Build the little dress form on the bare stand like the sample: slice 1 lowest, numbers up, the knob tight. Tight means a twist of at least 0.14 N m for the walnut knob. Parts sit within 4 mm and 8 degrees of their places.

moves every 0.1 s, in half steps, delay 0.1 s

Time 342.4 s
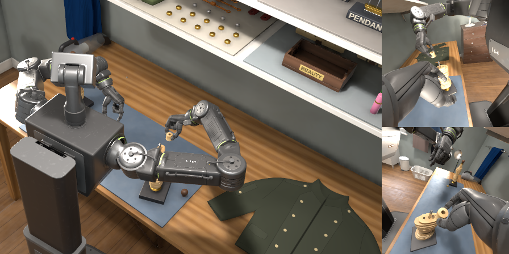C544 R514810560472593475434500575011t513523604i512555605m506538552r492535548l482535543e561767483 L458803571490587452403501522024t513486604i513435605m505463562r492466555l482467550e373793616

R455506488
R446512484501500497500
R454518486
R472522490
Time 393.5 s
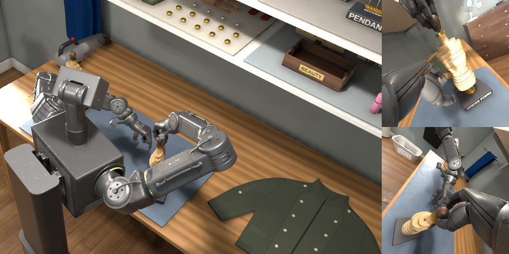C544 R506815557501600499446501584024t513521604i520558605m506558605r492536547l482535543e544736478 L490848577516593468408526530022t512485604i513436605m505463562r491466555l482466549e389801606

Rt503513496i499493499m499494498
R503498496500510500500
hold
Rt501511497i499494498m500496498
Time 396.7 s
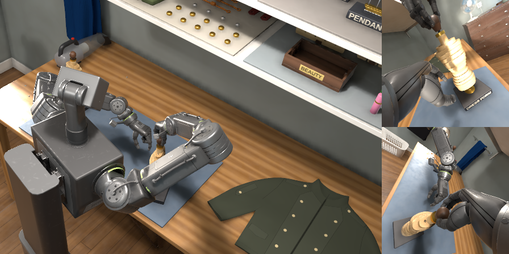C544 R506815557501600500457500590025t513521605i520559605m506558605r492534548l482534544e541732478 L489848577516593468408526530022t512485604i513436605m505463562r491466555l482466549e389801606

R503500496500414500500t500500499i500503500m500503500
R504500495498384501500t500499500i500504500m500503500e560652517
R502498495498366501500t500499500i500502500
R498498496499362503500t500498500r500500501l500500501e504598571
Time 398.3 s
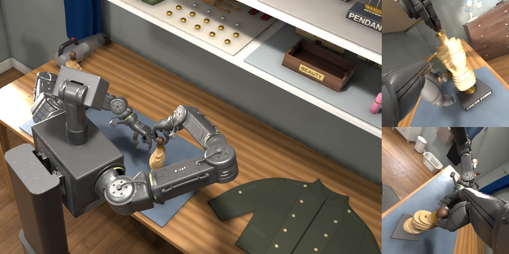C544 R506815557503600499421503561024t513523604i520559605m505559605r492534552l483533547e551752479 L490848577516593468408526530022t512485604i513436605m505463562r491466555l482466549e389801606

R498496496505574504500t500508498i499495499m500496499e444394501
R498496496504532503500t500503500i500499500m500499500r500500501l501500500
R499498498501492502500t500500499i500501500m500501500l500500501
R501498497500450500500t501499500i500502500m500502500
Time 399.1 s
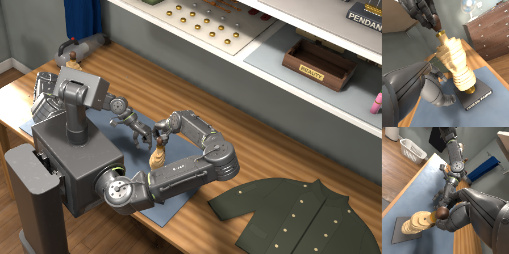C544 R506815557502600500429502570029t514519604i520562605m505561605r492534551l483533546e551751477 L490848577516593468408526530022t512485604i513436605m505463562r491466555l482466549e389801606

R496496497500370504500t499502500m500498500r499500504l500500504
R495496496500394504500t499503500
R495498496499424503500t500505500i499498500l500500502e477514558
R497498495498466501500t501508498i499495499m500497499r500500499l500501499
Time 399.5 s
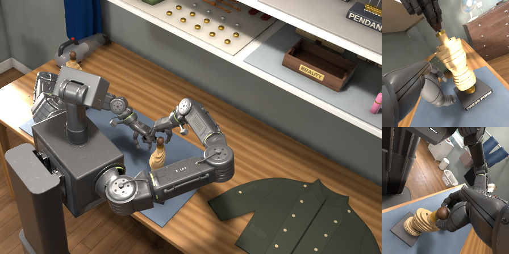C544 R506815557501600500400501509028t513520604i520562605m505561605r492534555l482532550e551763487 L490848577516593468408526530022t512485604i513436605m505463562r491466555l482466549e389801606

R500500496500508500500t501512497i499493499m500495499r500500497l501500498
R498498496500552500500m500495498l501500498
R498498496502586499500t500512497i500494499m500494498r500500498l501500498e519470439
R498498496502616499500m500494498r500500498l500500498
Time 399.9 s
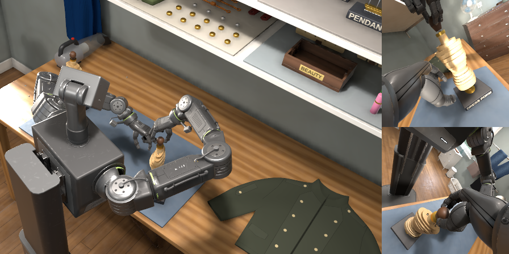C544 R506815557501600500400501502024t513523604i520559605m505559605r491534553l483533548e550763489 L490848577516593468408526530022t512485604i513436605m505463562r491466555l482466549e389801606

R501498497502632499500t501513497i499495499r500500498l500500498e503414426
R499498498503636501500r500500498l500500498
R499498498504628503500
R499498498505604504500r500501498l500501498
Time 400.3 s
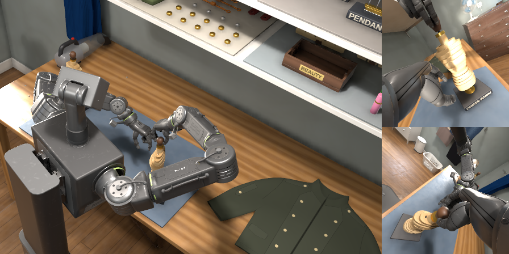C544 R506815557503600499421503562023t513523604i520559605m505559605r492534551l482533546e551751479 L490848577516593468408526530022t512485604i513436605m505463562r491466555l482466549e389801606

R499496498505574504500t500509497i499496499m500496499r500500498e438392504
R499498498502532504500t500503499i500499500m500499500r500499500l501500500
R500498500501492502500t500499500i500501500m500501500r500500501l500500501
R501498497498448501500i500502500m500502500r500500501
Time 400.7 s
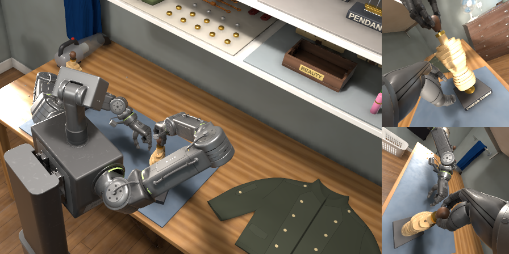C544 R506815557501600500457500590025t513522604i520559605m505559605r492534549l482534544e543734477 L489848577516593468408526530022t512485604i513436605m505463562r491466555l482466549e389801606

R503500496498414501500t500499500i500503500m500503500r500500501l500500501e564634499
R503500496498384501500i500503500m500503500
R500498496499366503500t500499500i500501500m500501500e525624550
R496498497500362504500t500498500
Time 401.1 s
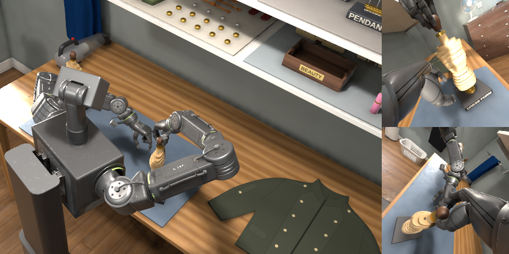C544 R507815557502600499429502571029t513520604i520562605m505562605r492533550l482533545e551750477 L490848577516593468408526530022t512485604i513436605m505463562r491466555l482466549e389801606

R495496496500370504500t499503500i500501500m500498500r500500505l500499505
R495496496500394504500m500496500e479540573
R497498495499422503500r500501504
R498498496499466503500t500500499m500501500e487500530
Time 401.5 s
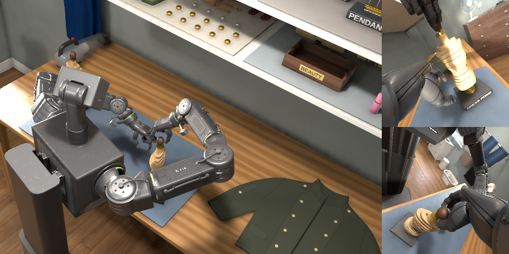C544 R506815557501600500400501509028t513521604i520563605m505561605r492533554l482532549e551763487 L490848577516593468408526530022t512485604i513436605m505463562r491466555l482466549e389801606

R498498496500506500500t501505499i499497500m500499500l501501499
R500498496500552500500t501510498i499494500m500496499r500500497l501500498e511478466
R500498496500586500500t500507499i500497500m500497499l501500498
R499498494500616500500t501505499l500500498e516446425
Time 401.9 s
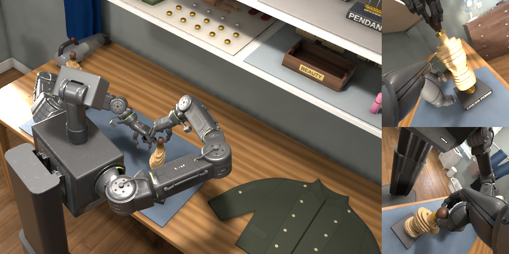C544 R506815557501600500400501502025t513522604i520561605m505560605r492534555l482533549e550762489 L490848577516593468408526530022t512485604i513436605m505463562r491466555l482466549e389801606

R498498496503632501500t502506498i500499499r500500498l500500498
R498498496503636501500t502507498i499497499m500497499r500500498l500500498e481386440
R496496497504628503500t502508498i499496499m500496499r500500498l501500498
R496496497504604503500t502510498m500496499r500500498l501501498
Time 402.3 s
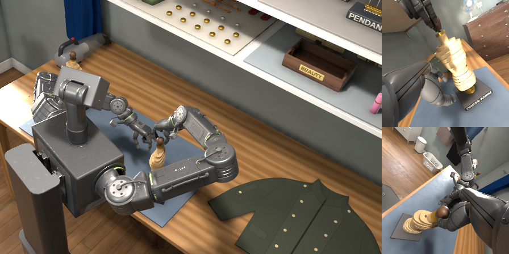C544 R506815557502600499421503561025t512523604i520561605m505560605r492534552l482533547e551752479 L490848577516593468408526530022t512485604i513436605m505463562r491466555l482466549e389801606

R495496496504578503500t502511497i499495499m500496499r500500498e430380506
R498496496504548503500t503512497r500500498l500500498
Rt503513497m500496499r500501498l500500498
Rt504513497
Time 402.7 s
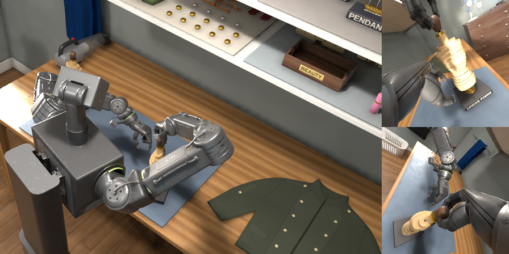C544 R506815557501600500459501591024t511523604i519560605m505558604r492534549l483533545e541732478 L490848577516593468408526530022t512485604i513436605m505463562r491466555l482466549e389801606

Rl500501499
Rr499501499
hold
R495498498500498500500t502509498m500497499
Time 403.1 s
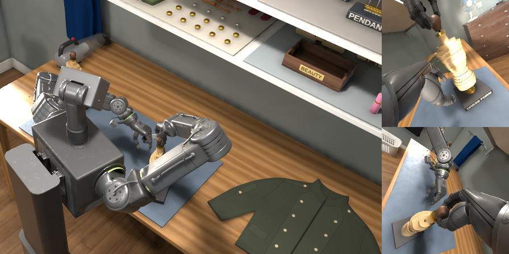C544 R507815557501600500463500593023t512523604i519561605m505558605r492535548l482534543e540730478 L490848577516593468408526530022t512485604i513436605m505463562r491466555l482466549e389801606

R496498497500486500500t501503500i500499500m500499500r501500500
R496498497500468500500t500499500i500501500m500501500
R499498498500438500500i500502500m500502500
R501500497500410500500t500499500i500503500m500502500e571642496
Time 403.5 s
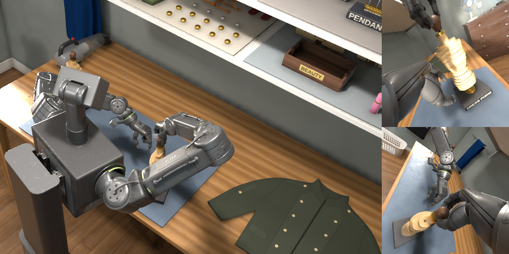C544 R506815557501600500454501589026t512521605i519561605m505559605r492535547l482534543e542734477 L490848577516593468408526530022t512485604i513436605m505463562r491466555l482466549e389801606

R503500496498384501500i500502500m500502500
R501500497499366503500i500499500m500501500
R498498496500362504500t500497500i500498500r499499501l500499501e503596572
R496498497500370504500t501502500i500499501m500498501r499499508l500499507
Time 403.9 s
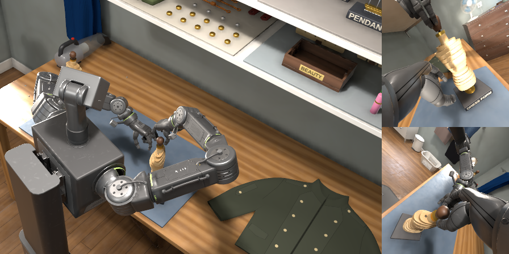C544 R507815557502600499412502548029t512520605i519563605m505561605r493535548l482534543e552755479 L490848577516593468408526530022t512485604i513436605m505463562r491466555l482466549e389801606

R495496496500394504500i500501501l500499507
R495498496499424503500t501505499i500499500m500499500r500500505e477514558
R498498496500466500500t501509498i500497499m500497498r500500499l500501500
R498498496500508500500t501513497i500494499m500495498l501500498
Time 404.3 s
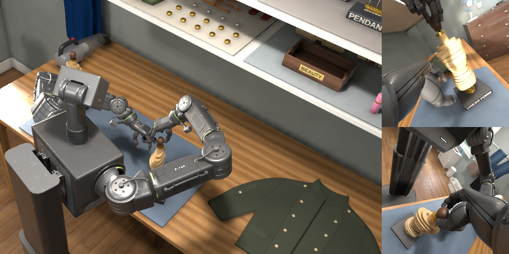C544 R506815557500600500400500495027t513522604i519562605m505560605r492534555l482533550e550763490 L490848577516593468408526530022t512485604i513436605m505463562r491466555l482466549e389801606

R498498496502552499500r500500498l501500498
R500498496500586500500t500513496i500495499m500494498r500500498l500500498e519470439
R500498496502616499500r500500498l500500498
R500498496503632501500m500493498r500500498e503416426
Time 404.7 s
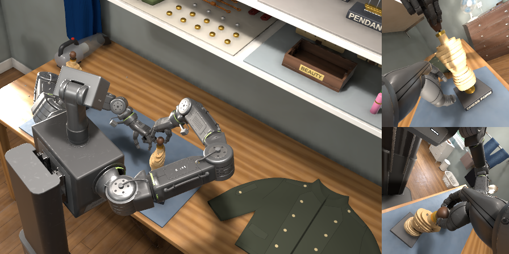C544 R506815557501600500402501521024t513523604i520560605m505560605r492534552l482533547e551761487 L490848577516593468408526530022t512485604i513436605m505463562r491466555l482466549e389801606

R499498498503636501500t501512497i499495499r500500498l500500498
R499498498504628503500r500500498
R499496498504604503500
R499496498504574503500t500510498i499496500m500495499r500500499l500500499e433388507
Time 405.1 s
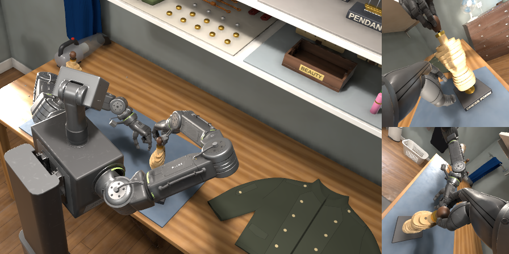C544 R506815557502600499439502579024t514523604i520560605m505559605r492534550l482533545e549745477 L490848577516593468408526530022t512485604i513436605m505463562r491466555l482466549e389801606

R499498498502532504500t500504499i500499500m500499500
R502498499501492502500t500500499i500501500m500501500r500500501l500500501
R502498499499450503500t500500499i500502500m500502500
R501500497498414501500t500499500i500503500m500503500e567636498
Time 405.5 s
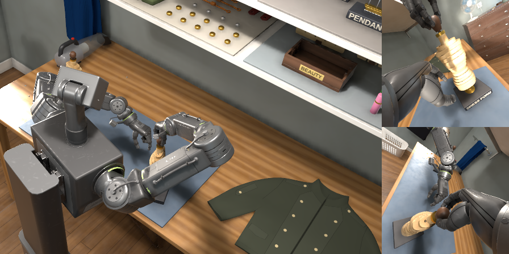C544 R506815557501600500454500589026t514521604i520560605m505560605r492534549l482533545e543734477 L489848577516593468408526530022t512485604i513436605m505463562r491466555l482466549e389801606

R501500497498384501500m500502500
R498498496499366503500i500500499m500500499e527626549
R496498497500362504500i500499500m500499500
R495496496500370504500t499502500i500501500m500498500r500500505l500499504
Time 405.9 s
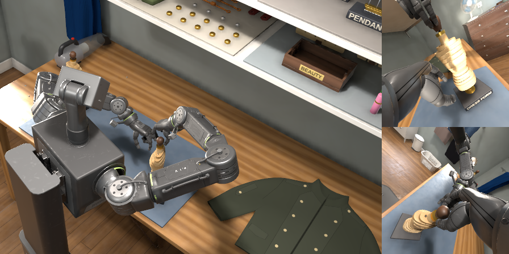C544 R507815557503600499413503549029t513520604i520563605m505562604r492534550l482533546e552754479 L490848577516593468408526530022t512485604i513436605m505463562r491466555l482466549e389801606

R495496496500394504500m500496501e479542573
R497496495499422503500m500496500
R498498496499466503500i500499500m500500499
R498498496500506500500t500507499i499497500m500498499
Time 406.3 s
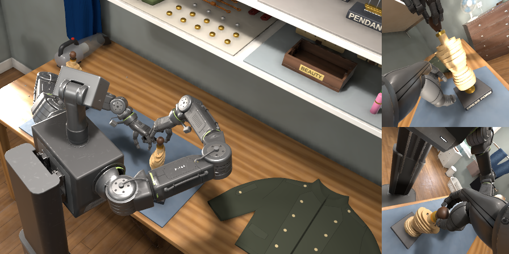C544 R506815557501600500400501495028t513521605i520564605m505560605r492534555l482532549e550763490 L490848577516593468408526530022t512485604i513436605m505463562r491466555l482466549e389801606

R500498496500552500500t501512497i499494500m500496499r500500498l501501498
R500498496500586500500t501513496i499494499e521474438
R499498494500616500500t501511497i500496500m500496499r500500497
R500498496503632501500t502511497i500496499m500494498l500500498e506420424
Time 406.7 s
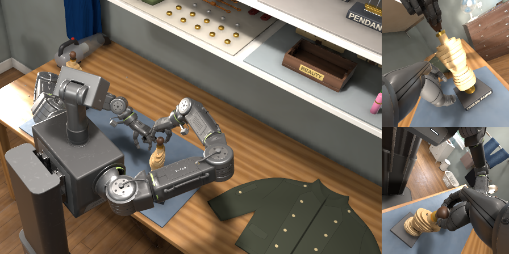C544 R506815557501600500402501521024t512523604i520561605m505560605r492534553l482533548e551762487 L490848577516593468408526530022t512485604i513436605m505463562r491466555l482466549e389801606

R500498496503636501500r500500498
R498498496504628503500t502512497i499494499m500493498r500500498l500500498
R498496496504604503500r500500498l501501498
R498496496504574503500t501509498i499496500m499495499l500500499e448398501
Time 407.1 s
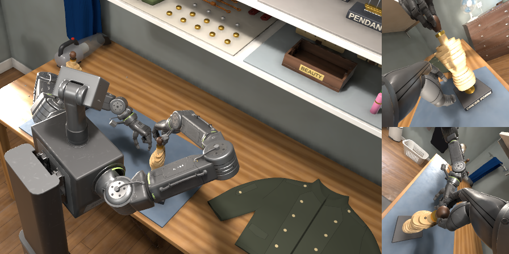C544 R506815557502600499439502579024t513523604i520560605m506559605r492534551l482533546e550748477 L490848577516593468408526530022t512485604i513436605m505463562r491466555l482466549e389801606

R498498496502532504500t500503500i500499500m500499500r500500501
R499498498501492502500t500500499i500501500m500501500l500499501
R499498498501450502500t500500499i500502500m500502500l500500501
R501500497500414500500t500499500i500503500m500503500
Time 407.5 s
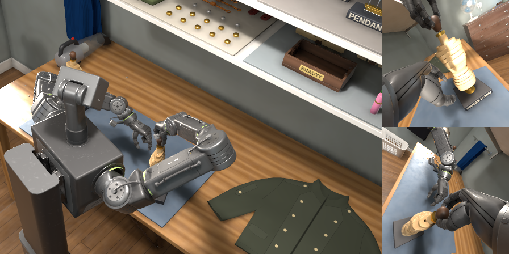C544 R506815557501600500453501588026t512521604i520561605m505560605r492533551l482533546e545737476 L489848577516593468408526530022t512485604i513436605m505463562r491466555l482466549e389801606

R500500496500386500500e543636524
R500500496498366501500i500500499m500501500
R496498497499362503500t500497500i500499500r500500501l500500501e497588574
R495496498500370504500t500502500i500497500m500497500r500500504l500499504
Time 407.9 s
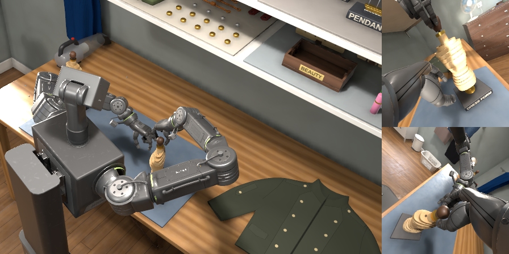C544 R507815557503600499413503548030t512520604i520563605m505562605r492534551l482533546e552756479 L490848577516593468408526530022t512485604i513436605m505463562r491466555l482466549e389801606

R495496498500394504500i500501500m500495500
R495498496499424503500t500504500i499500500m500499500e477516558
R497498495499466503500t501507499i500498500m500498499r500501499l500501499
R500498496500506500500t501511497i500495499m500497498r500500497l501500498
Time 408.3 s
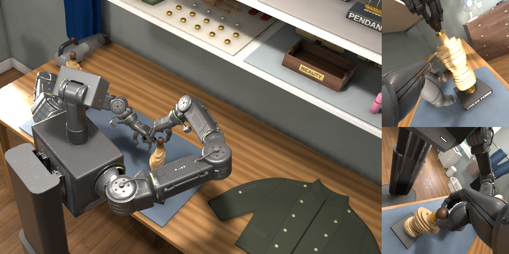C544 R506815557501600500400501495028t513521605i520563605m505560605r492533555l482532550e550764490 L490848577516593468408526530022t512485604i513436605m505463562r491466555l482466549e389801606

R500498496500552500500l501501498e512478464
R500498496500586500500t501511497m500496499r500500498l501501498
R500498496502616499500i499497500r500500498l500500498
R500498496502632499500t502512497i499495500m500493499r500500498l500500498e506420424
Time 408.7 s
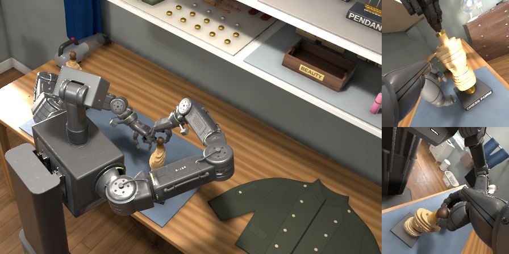C544 R506815557501600500402501521024t512523604i520560604m505560605r492534552l483534547e551761487 L490848577516593468408526530022t512485604i513436605m505463562r491466555l482466549e389801606

R498498496503636501500r500500498l500500498
R498498496504628503500t501511497i499494499r499500498e453356469
R499498498505604504500r499500498l500500498e440364490
R501496497504574503500t500509498i499496499m499495499r500500499e440392503
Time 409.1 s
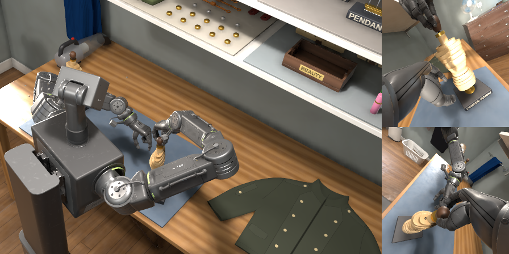C544 R506815557502600499439502579024t513523604i520560605m506559605r492534549l482534545e550747477 L490848577516593468408526530022t512485604i513436605m505463562r491466555l482466549e389801606

R501498497502532504500t500503500i500499500m500499500l501500500
R501498497501492502500t500500499i500501500m500501500r501500501l500500501
R501500497500450500500t500500499i500502500m500502500r500500501l500500501
R501500497500414500500t500499500i500503500m500503500
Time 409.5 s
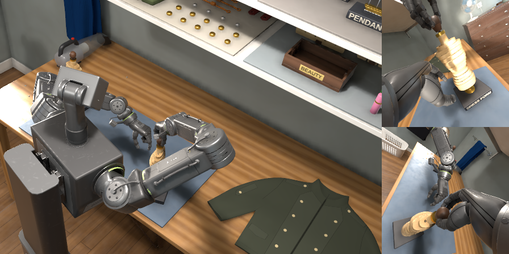C544 R506815557501600500454500589026t513521604i520560605m506560605r492533549l482533545e544736477 L489848577516593468408526530022t512485604i513436605m505463562r491466555l482466549e389801606

R501500497498384501500t500499500i500503500m500503500e547640524
R498498496498366501500m500501500
R496496497499362503500t500497500i500500501r500500501l500500501e499590573
R494496497500370504500t499502500i500497500m500497500r500500506l500499505
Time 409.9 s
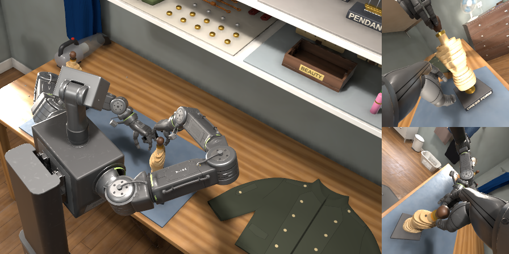C544 R507815557503600499412503548031t513520604i520564605m505562605r492534550l482533545e552755479 L490848577516593468408526530022t512485604i513436605m505463562r491466555l482466549e389801606

R494496497500394504500t499503500i500495500m500495500
R495498496499424503500i500493500m500497500e477514558
R498498496499466503500t500501500i500499500
R500500496500506500500t500506499i500498499m500498499r500501499l500501499
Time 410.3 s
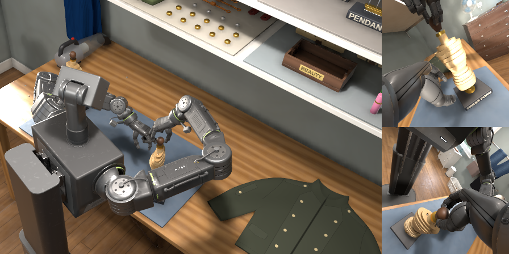C544 R506815557501600500400501496026t513521604i520559606m505560606r492533555l482532550e550764490 L490848577516593468408526530022t512485604i513436605m505463562r491466555l482466549e389801606

R500500496500550500500t501511497i499496498m500495498r500500497l501500498
R502500495500586500500t501513497i499495499l501500498e519468439
R502498495500616500500t502513497i499494499m500493498r500500498l501500498
R501498497502634499500r500500498l500500498e504416425
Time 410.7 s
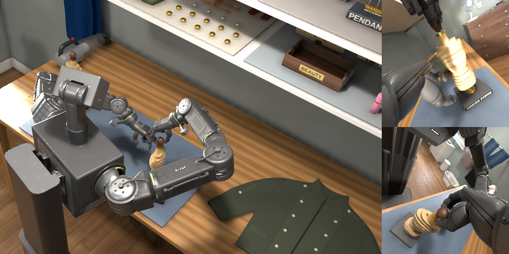C544 R506815557501600500402501521024t512522604i520559605m505559605r492534553l483533548e551761487 L490848577516593468408526530022t512485604i513436605m505463562r491466555l482466549e389801606

R500498496503636501500r500500498l500500498
R498498496504628503500r500500498l500500498e450356468
R501498497505604504500e434360493
R501496497504578503500r500500498l500501498e430380506
